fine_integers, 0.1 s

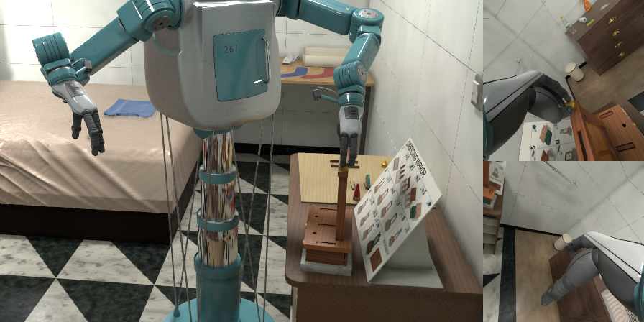R 188 -540 396, -1 1 -100, 100 -1 -1, 96, tips 15 -12 123, 21 106 124, 4 106 125. L 515 -2 312, 2 -3 -100, -75 66 -4, 9, tips 18 -37 123, 24 -62 125, 5 -61 125. Base. Camera 1310 -1065 832, -69 62 -38, 66 75 1
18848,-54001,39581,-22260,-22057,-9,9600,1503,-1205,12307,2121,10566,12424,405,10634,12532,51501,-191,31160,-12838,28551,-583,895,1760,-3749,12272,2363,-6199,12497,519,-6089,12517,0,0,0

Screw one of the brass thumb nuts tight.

18929,-54016,39511,-22258,-22052,-11,9600,1500,-1198,12309,2123,10560,12426,403,10630,12534,51494,-207,30783,-12339,28776,-594,861,1352,-3580,12258,2348,-6000,12387,620,-6004,12315,14,-8,-1
